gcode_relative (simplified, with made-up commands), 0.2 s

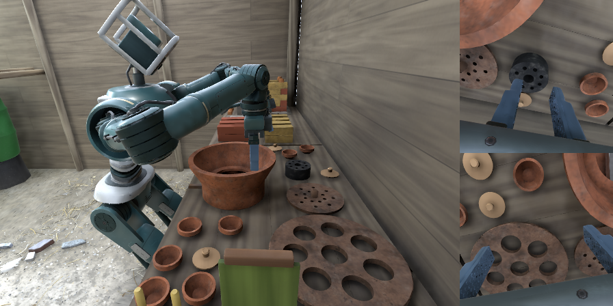R 429 -233 259, 0 0 -100, 0 100 0, 110. L 496 159 225, 27 0 -96, 0 100 0, 34. Base. Camera 430 -852 527, -10 92 -38, 99 9 -5

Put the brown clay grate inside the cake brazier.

T1 G91 G1 X8.8 Y-4.5 Z-7.7 A0.0 B0.0 C-0.5 S110.0
T2 G91 G1 X3.8 Y-5.4 Z-3.9 A-0.2 B1.4 C3.5 S34.4
